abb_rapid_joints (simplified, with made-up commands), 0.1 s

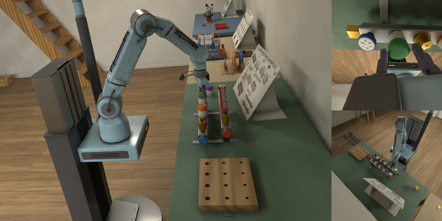R joints -10 26 18 110 -24 54 4, 484 182 957, -1 0 -100, 25 -97 -1, 51. Torso joints 489. Base. Camera 536 -1285 1591, -15 89 -44, 99 11 -11
MoveAbsJ [-9.6,26.1,17.7,109.8,-24.2,53.8,3.7], v10, fine, tool0;
g_MoveTo 51.2;
Set_torso [488.7];
Set_base [0.0,0.0,0.0];

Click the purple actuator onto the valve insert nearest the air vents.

MoveAbsJ [-10.2,23.6,18.4,108.9,-24.4,57.7,2.5], v200, fine, tool0;
Set_base [0.0,0.1,0.0];
